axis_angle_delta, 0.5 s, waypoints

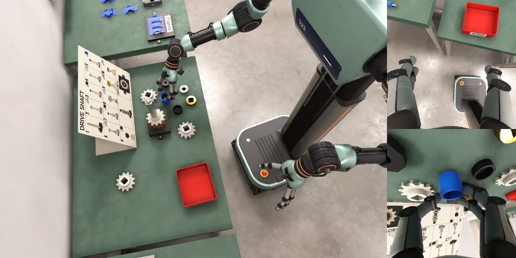R 568 -299 59, 48 36 -80, -44 89 14, 35, tips 0 -27 146, 12 29 147, -12 21 145. L 331 280 203, 50 0 -87, 0 -100 0, 126, tips 0 75 145, 12 -74 147, -12 -74 147. Base. Camera 584 381 1155, -7 -39 -92, -94 34 -7

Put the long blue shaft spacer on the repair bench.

right position: 0.0 0.0 -1.2; rotation: -0.56 0.07 0.82 0.4; gripper: 2.0; thumb: 0.0 0.6 -0.1; index: 0.0 -0.7 -0.2; middle: 0.0 -0.1 0.0
left position: -0.1 0.1 -0.1
base: 0.0 0.0 0.0
